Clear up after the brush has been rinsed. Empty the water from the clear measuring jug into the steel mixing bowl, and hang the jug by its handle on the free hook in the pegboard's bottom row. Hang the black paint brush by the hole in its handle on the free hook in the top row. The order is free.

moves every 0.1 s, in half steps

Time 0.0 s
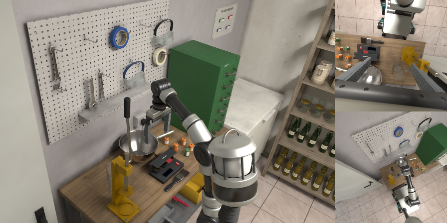C533 R508717521500600500435500424128e560681460

R500500500500500500497
R505510504498504499500
R512524508494512500493
R524544517486522498500
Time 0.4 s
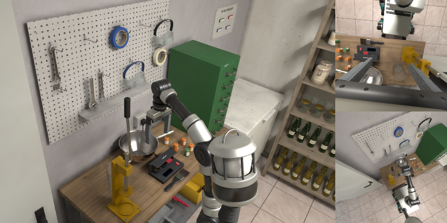C533 R509719522500600498432499426119e561681460

R535564525480530498495
R541580531476538497500
R545588532473542499494
R547590532473544499500
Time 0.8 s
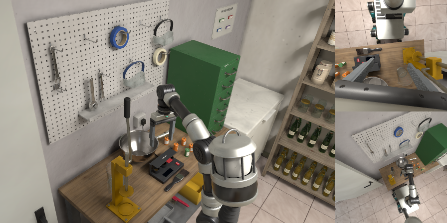C533 R515731527500599485419491442108e560682464

R548590535473544499494
R548590537474544497500
R546590536472544496495
R546590536472544496500
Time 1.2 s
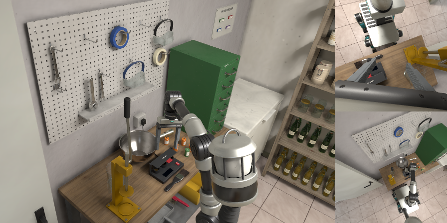C533 R522744532496596472408486463097e557684470

R546590536472544496494
R546590536474544497500
R544590536473544499495
R544590536473544499500
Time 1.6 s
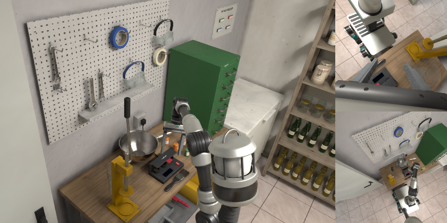C533 R530760538488590458402483492086e553688480

R546590536473546499494
R543590537474544497500
R543590537474544497494
R543590539472544496500
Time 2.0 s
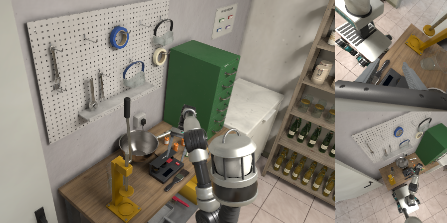C533 R536775544478583449403486519074e551695493

R543588539472544496495e497566589
R543588539474544497500
R543588539474544497494
R543590539473544499500
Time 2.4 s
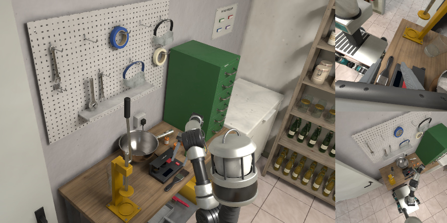C533 R543789550466575443410492543063e551706507

R542594541473544499500
R534600535478536498500
R524604524486526498500
R513598512
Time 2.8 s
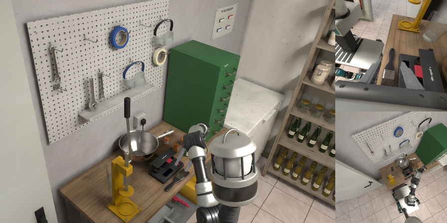C533 R548805556456569442420499560063e555719520

R505586506498506499500
R501562502
hold
hold
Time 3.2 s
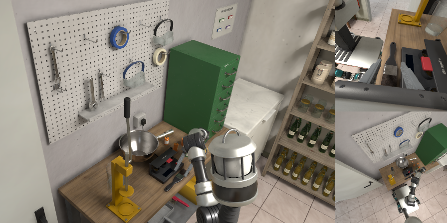C533 R549814556455568442421500561063e556725524

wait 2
R500500500
R500502500
R502514499
R502526499e493516509
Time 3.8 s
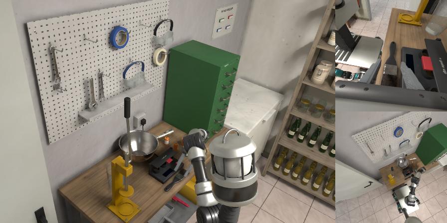C533 R549815556455568442421500561063e556725524

R502534499
R502538499
R500538500
R500534500
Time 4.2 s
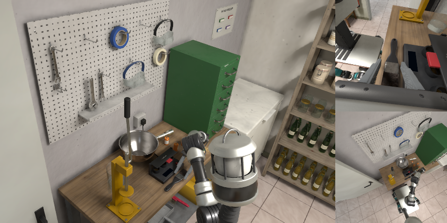C533 R549821556455568442421500561063e555728525

R500524500
hold
hold
hold
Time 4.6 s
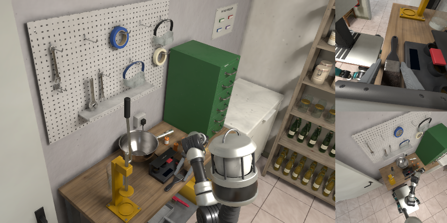C533 R549824556455568442421500561063e555730526

R500500500500500500460
R500500500500500500460
R500500500500500500460
R500500500500500500490
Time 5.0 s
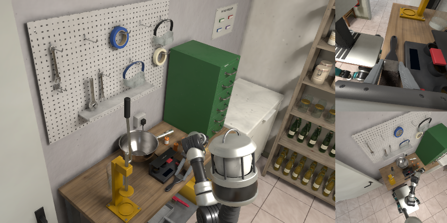C533 R549824556455568442421500561050e555730526

R500500500500500500490
R500500500500500500490
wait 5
R500492500
R500480500e498482499
R500464500e498466499
R500448500e500452500
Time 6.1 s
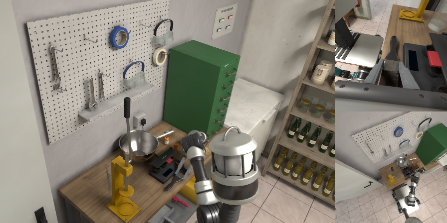C533 R549820556455568443421500561050e555727526

R500440500e501444498
R500436500e501442498
R500440500e501442498
R500442500e500444500
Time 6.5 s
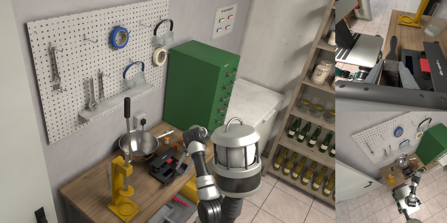C533 R549810556455568443421500561050e555718526

R500444500e500444500
R500444500e500444500
R500444500e500444500
R500444500e500444500
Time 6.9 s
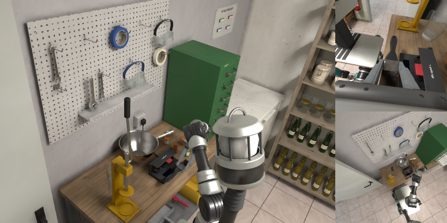C533 R549802556455568443421500561050e555709526

R500444500e500444500
R500446500e499446502
R500444500e500444500
R500446500e500446500
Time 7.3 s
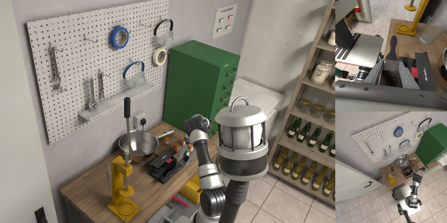C533 R549792556455568442421500561050e555700526

R500446500e500446500
R500450500e501448502
R500458500e501452504
R500470500e501464504
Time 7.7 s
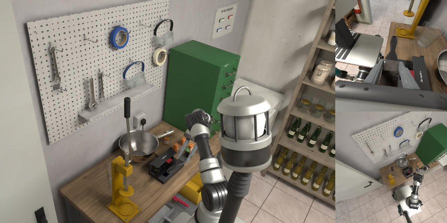C533 R549785556455568442421500561050e555692526

hold
hold
hold
hold
R494476505499508502500
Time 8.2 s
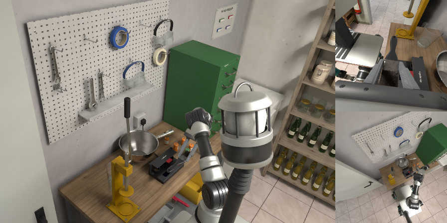C533 R549783556455568442421500561050e555689526

R487450509498516506500
R477414516497528510500
R469388520497536512500
R466370525496542513500
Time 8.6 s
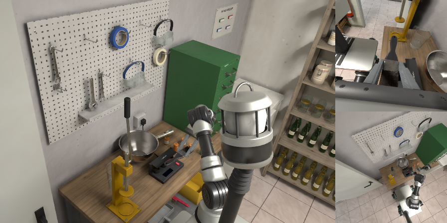C533 R546773558446566448429498571050e557683523

R463360527496544515500e537418450
R463356529497546516500e537418444
R462354531497546518500e532420439
R464354531497546516500
